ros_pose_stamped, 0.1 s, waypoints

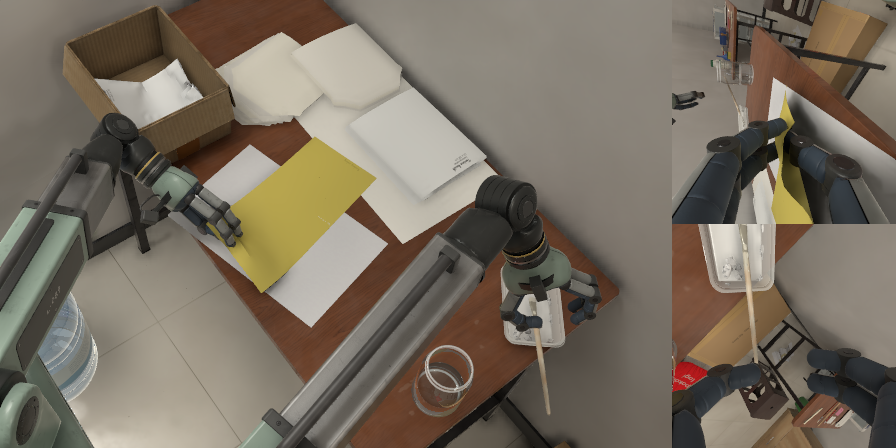R 767 -150 182, 24 -51 -82, 72 -47 50, 38, tips 0 -28 130, 12 27 130, -12 27 130. L 497 304 60, 33 -84 -42, -20 38 -90, 0, tips 0 3 146, 12 -6 148, -12 -5 147. Camera 168 -281 1155, 38 39 -84, 79 -61 8
right_pose: {position: {x: 0.7672, y: -0.1501, z: 0.1824}, orientation: {x: 0.858, y: 0.420, z: -0.006, w: 0.296}}
right_gripper: {position: 0.0378}
right_thumb: {thumb_x: 0.0000, thumb_y: -0.0282, thumb_z: 0.1299}
right_index: {index_x: 0.0115, index_y: 0.0267, index_z: 0.1305}
right_middle: {middle_x: -0.0115, middle_y: 0.0267, middle_z: 0.1304}
left_pose: {position: {x: 0.4972, y: 0.3041, z: 0.0596}, orientation: {x: -0.179, y: 0.825, z: -0.529, w: 0.086}}
left_gripper: {position: 0.0000}
left_thumb: {thumb_x: 0.0000, thumb_y: 0.0028, thumb_z: 0.1460}
left_index: {index_x: 0.0115, index_y: -0.0055, index_z: 0.1483}
left_middle: {middle_x: -0.0115, middle_y: -0.0051, middle_z: 0.1470}

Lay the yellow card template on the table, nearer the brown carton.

right_pose: {position: {x: 0.7671, y: -0.1497, z: 0.1819}, orientation: {x: 0.856, y: 0.422, z: -0.003, w: 0.298}}
right_gripper: {position: 0.0382}
right_thumb: {thumb_x: 0.0000, thumb_y: -0.0280, thumb_z: 0.1297}
right_index: {index_x: 0.0115, index_y: 0.0259, index_z: 0.1306}
right_middle: {middle_x: -0.0115, middle_y: 0.0259, middle_z: 0.1304}
left_pose: {position: {x: 0.4935, y: 0.3046, z: 0.0425}, orientation: {x: -0.176, y: 0.841, z: -0.504, w: 0.086}}
left_gripper: {position: 0.0001}
left_thumb: {thumb_x: 0.0000, thumb_y: -0.0102, thumb_z: 0.1395}
left_index: {index_x: 0.0115, index_y: 0.0066, index_z: 0.1426}
left_middle: {middle_x: -0.0115, middle_y: 0.0047, middle_z: 0.1423}
